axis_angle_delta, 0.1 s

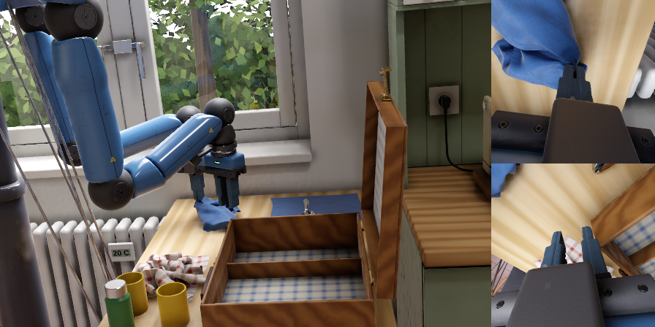R 394 -150 128, 0 0 -100, 40 -92 0, 24. L 414 110 70, 0 0 -100, -73 68 0, 2. Base. Camera -185 -1514 659, 41 87 -28, 89 -45 -10

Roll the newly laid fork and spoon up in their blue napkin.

right position: -0.8 0.4 0.0; rotation: 0.00 -0.01 1.00 3.3
left position: -0.3 0.5 -0.6; rotation: 0.81 -0.59 -0.06 0.1; gripper: 0.0
base: 0.0 0.0 0.0
